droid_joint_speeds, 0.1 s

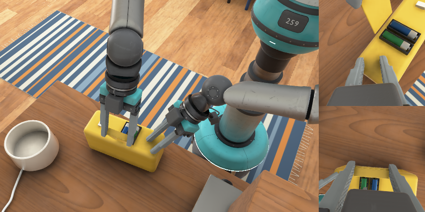R joints -58 142 34 87 112 -43 25, 533 -240 198, 33 5 -94, 16 -99 0, 56. L joints 83 4 -106 86 -132 48 -119, 474 -175 125, 48 -42 -77, -66 -75 0, 26. Torso joints 220. Camera 757 -14 767, -51 -27 -82, -51 86 4

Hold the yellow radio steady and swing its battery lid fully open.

[-0.01, 0.01, 0.02, -0.02, 0.03, -0.03, -0.04, 0.10, 0.00, 0.00, 0.00, 0.00, 0.00, 0.00, 0.00, 0.68, 0.000]
